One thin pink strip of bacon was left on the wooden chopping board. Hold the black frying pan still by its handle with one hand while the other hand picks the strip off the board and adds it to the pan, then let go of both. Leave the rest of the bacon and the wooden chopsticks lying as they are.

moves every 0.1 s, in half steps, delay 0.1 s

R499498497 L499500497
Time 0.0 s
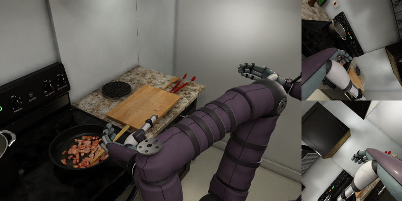C533 R601631499402492480481481596114t515476637i521609641m504609641r487610636l472611618e673595412 L485611394515500599592464486114t515524637i521391641m504391641r487390636l472389618e570591392

Lm500502500
Li498500500m500520499r500512501l500503502
Li496500500m500553482r501549491l498528508
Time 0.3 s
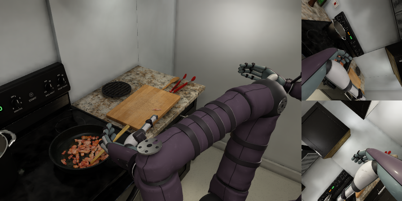C533 R601631499402492480481481596114t515476637i521609641m504609641r487610636l472611618e673595412 L486611394515500599592464486114t515524637i521391641m504392640r487390636l472389618e570591392

Li495500500m502565459r502571464l501567494
Li496500500m503549444r504559438l505575460
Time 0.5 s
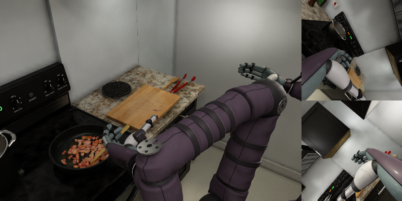C533 R601631499402492480481481596114t515476637i521609641m504609641r487610636l472611618e673595412 L486611394515500599592464486099t515524637i518391641m504431631r488425633l471408625e570591392

Lr502528451l507546439
Lr501506472l504512454
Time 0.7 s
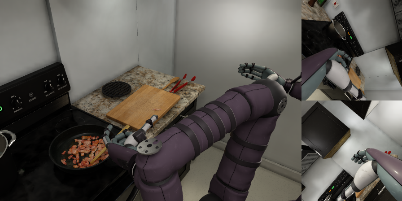C533 R601631499402492480481481596114t515476637i521609641m504609641r487610636l472611618e673595412 L486611394515500599592464486083t515525637i515391641m506463591r490467587l475467597e570591392

Lm500501495r500500491l502497480
Lr500500495l501499495
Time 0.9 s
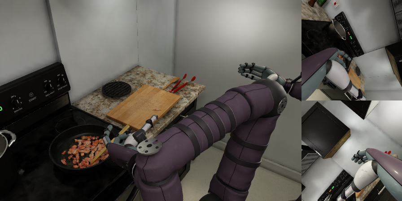C533 R601631499402492480481481596114t515476637i521609641m504609641r487610636l472611618e673595412 L486611394515500599592464486082t515525637i515391641m507465582r491468574l477470566e570591392

Ll500499498
L497502498498502499500l500500499
L490506496498504496500e493492481
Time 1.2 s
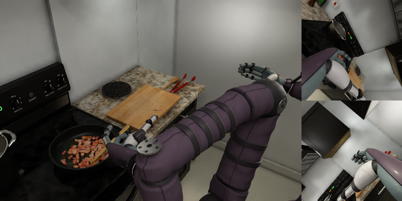C533 R601631499402492480481481596114t515476637i521609641m504609641r487610636l472611618e673595412 L485611394515500599592464486082t515525637i515391641m507465580r491468571l478469563e570591392

L484512495494508494500e488486464
L477520492491512492500e480482449
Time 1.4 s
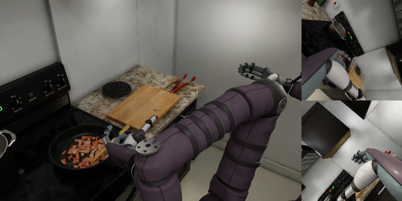C533 R601631499402492480481481596114t515476637i521609641m504609641r487610636l472611618e673595412 L485612394516501599592464485082t515525637i515391641m507465580r491468570l478468563e569591391

L470526491488516490500e472478437
L462534492484520488500e462478426
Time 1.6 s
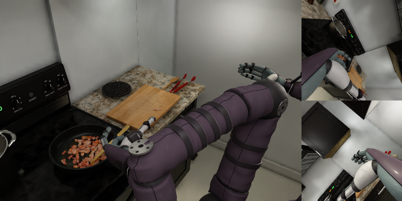C533 R601631499402492480481481596114t515476637i521609641m504609641r487610636l472611618e673595412 L484613394519502598591461483082t515525637i515391641m507465580r491468570l478469563e568589388

L456542498480524487500e450476418
L450550504477530488500e438478415
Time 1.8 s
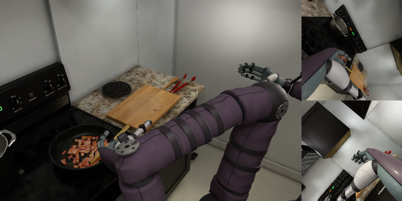C533 R601631499402492480481481596114t515476637i521609641m504609641r487610636l472611618e673595412 L481616393524506597588458480082t515525637i515391641m507465580r491468570l478469563e565587382

L444558509473534490500e424482414
L439564518471536493500e414488419
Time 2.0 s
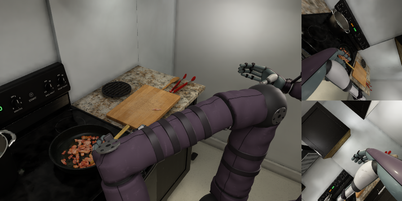C533 R601631499402492480481481596114t515476637i521609641m504609641r487610636l472611618e673595412 L478620393532510594585453476082t515525637i515391641m507465580r491468570l478469563e561585375

L435568527469540497500e404494427
L434570541468542501500e397498439
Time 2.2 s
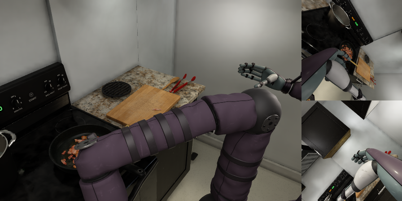C533 R601631499402492480481481596114t515476637i521609641m504609641r487610636l472611618e673595412 L474625394542517589581449471082t515525637i515391641m507465580r491468570l478469563e554584368

L433572552468542506500e393504453
L436572563469544511500e395510468
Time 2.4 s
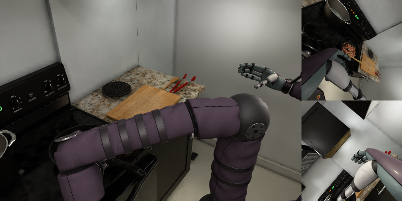C533 R601631499402492480481481596114t515476637i521609641m504609641r487610636l472611618e673595412 L469631396552524582577446467082t515525637i515391641m507465580r491468570l478469563e545584362

L440568571470544514500e398514482
L445564579473542516500e403516495
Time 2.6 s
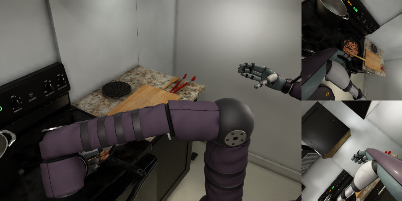C533 R601631499402492480481481596114t515476637i521609641m504609641r487610636l472611618e673595412 L464638401561532572574444462082t515525637i515391641m507465580r491468570l478469563e536584359

L453558581477540518500e411518505
L460550581481536519500e422518514
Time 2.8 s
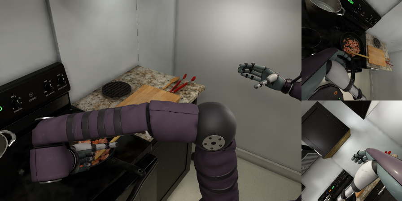C533 R601631499402492480481481596114t515476637i521609641m504609641r487610636l472611618e673595412 L459644406568540561571444457082t515525637i515391641m507465580r491468570l478469563e528586358

L468542577484532518500e435518520
L475534569486526517500e448516522
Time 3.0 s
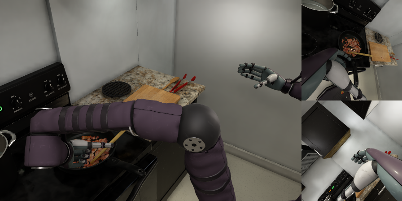C533 R601631499402492480481481596114t515476637i521609641m504609641r487610636l472611618e673595412 L456649412573547550569445453082t515525637i515391641m507465580r491468570l478469563e520587359

L482526557490522515500e459512519
L488518545495516511500
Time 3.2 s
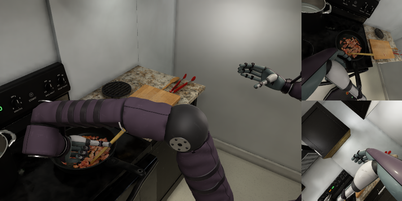C533 R601631499402492480481481596114t515476637i521609641m504609641r487610636l472611618e673595412 L453652418574552542567446449082t515525637i515391641m507465580r491468570l478469563e516589361

L494510527497510508500
L497504512
